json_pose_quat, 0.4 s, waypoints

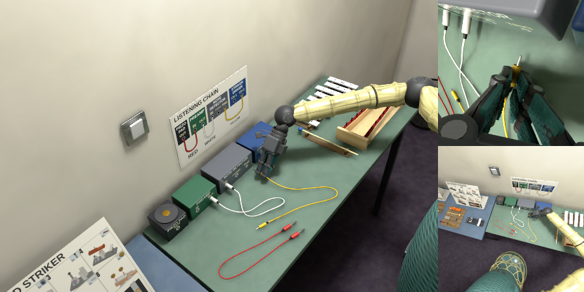R 770 -138 39, 2 60 -80, -1 -80 -60, 10. Camera 143 692 1133, 53 -52 -67, -75 -66 -9
{"arm": {"position": [0.770, -0.138, 0.039], "rotation": [0.318, -0.948, 0.006, -0.007], "gripper": 0.010}}

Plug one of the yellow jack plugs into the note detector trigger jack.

{"arm": {"position": [0.787, -0.135, 0.041], "rotation": [0.318, -0.948, 0.010, -0.008], "gripper": 0.000}}
